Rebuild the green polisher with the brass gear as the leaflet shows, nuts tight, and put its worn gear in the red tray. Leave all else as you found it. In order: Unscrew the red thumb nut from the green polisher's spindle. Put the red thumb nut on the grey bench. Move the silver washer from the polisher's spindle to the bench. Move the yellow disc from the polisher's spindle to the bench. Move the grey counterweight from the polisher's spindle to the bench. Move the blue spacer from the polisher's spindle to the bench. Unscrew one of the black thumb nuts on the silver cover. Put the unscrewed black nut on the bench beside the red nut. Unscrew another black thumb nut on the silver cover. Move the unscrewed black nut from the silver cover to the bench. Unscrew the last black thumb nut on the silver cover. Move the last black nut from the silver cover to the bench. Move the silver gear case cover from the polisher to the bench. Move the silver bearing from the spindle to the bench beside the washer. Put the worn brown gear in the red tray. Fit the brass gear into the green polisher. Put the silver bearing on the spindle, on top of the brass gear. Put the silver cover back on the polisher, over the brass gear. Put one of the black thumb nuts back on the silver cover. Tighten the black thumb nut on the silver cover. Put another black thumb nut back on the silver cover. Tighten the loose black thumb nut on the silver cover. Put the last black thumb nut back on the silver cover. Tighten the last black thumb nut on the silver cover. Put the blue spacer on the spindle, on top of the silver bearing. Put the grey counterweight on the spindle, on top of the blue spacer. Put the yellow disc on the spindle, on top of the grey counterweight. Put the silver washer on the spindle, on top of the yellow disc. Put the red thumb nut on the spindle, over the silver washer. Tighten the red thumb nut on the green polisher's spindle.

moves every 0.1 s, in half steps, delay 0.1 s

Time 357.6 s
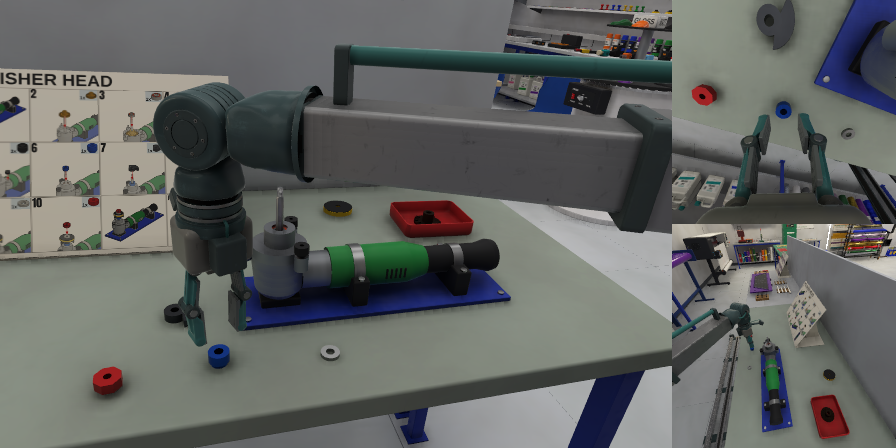C526 R470587362500600500579500561036e494528355

hold
hold
hold
R500516500
R500532500
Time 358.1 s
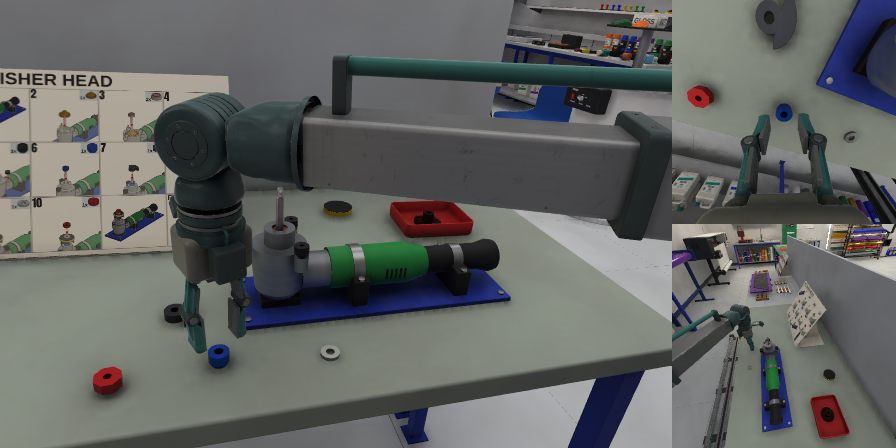C526 R470587362500600500579500561036e494529355

R500542500
R500542500
R500530500
hold
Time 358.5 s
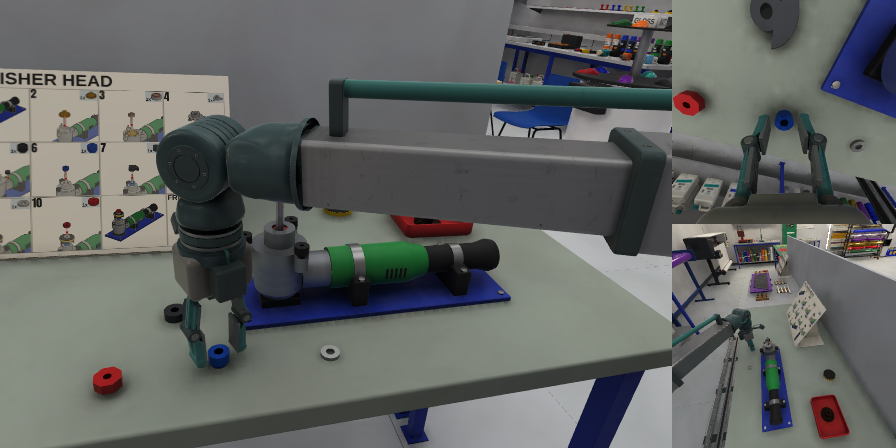C526 R470594362500600500579500561036e494535355

hold
hold
hold
R500500500499500501484
hold
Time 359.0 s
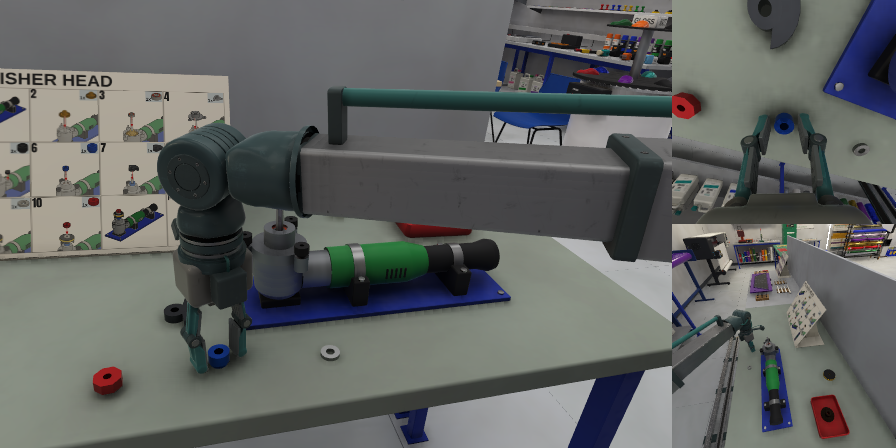C526 R470595362500600500579500561036e494536355

hold
hold
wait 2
R500486500500500500497
R500462500500500500497
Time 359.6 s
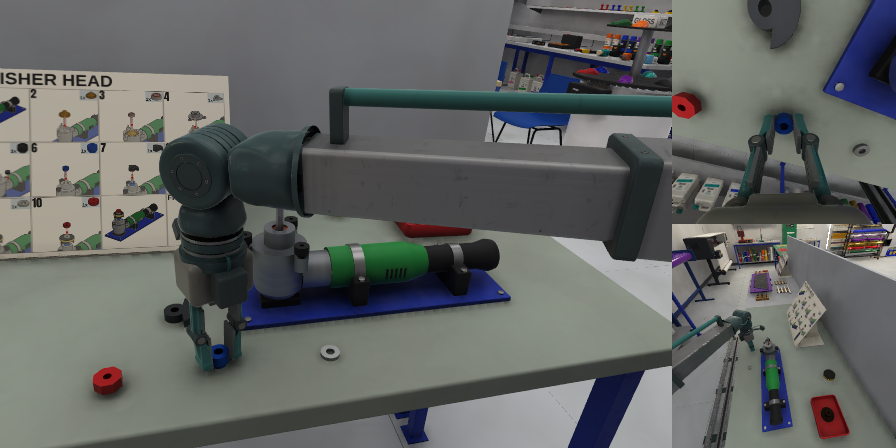C526 R470595362500600500579501561023e494536356

R500428500500500500497
R500394500500500500497
R501372501501500499497
R503358503501500499497
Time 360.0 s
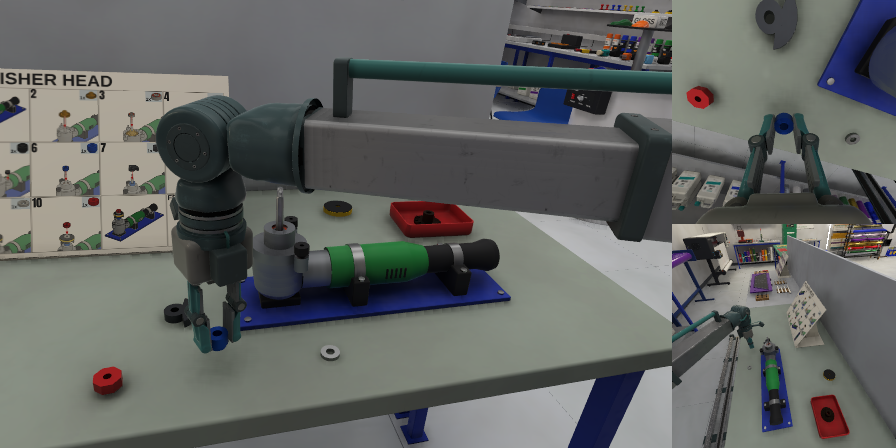C526 R470586362500600500579501561022e494528356

R507356513500500500497
R512358527500500500497
R520368547500500500497
R530382571500500500497
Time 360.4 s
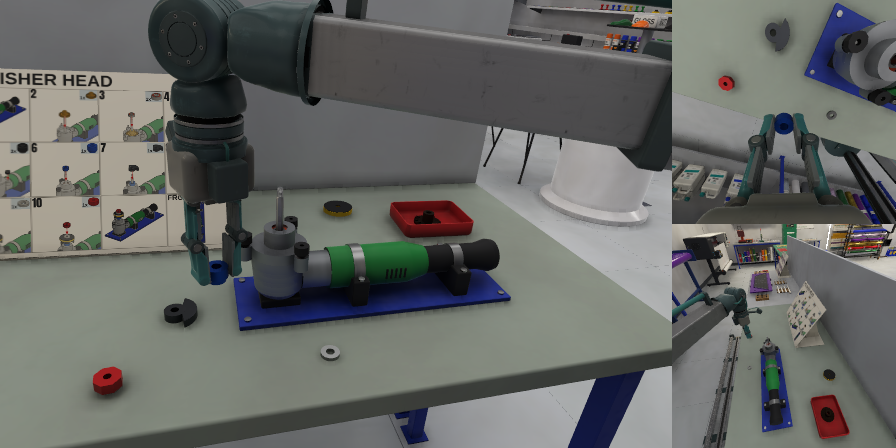C526 R471563363500600500579500561022e495508357

R539404593
R548430613
R550456621
R550482618
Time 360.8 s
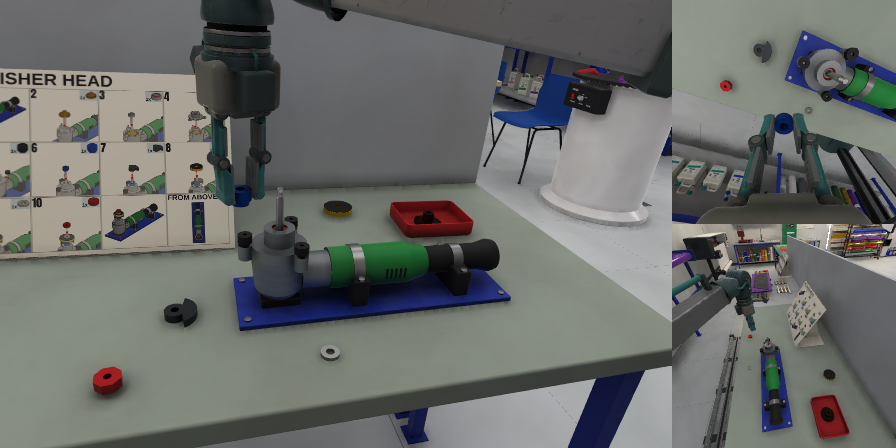C526 R476546376499600500579500561022e500492368

R542502598
R529522567501500499497
R515530536501502499497
R507532516
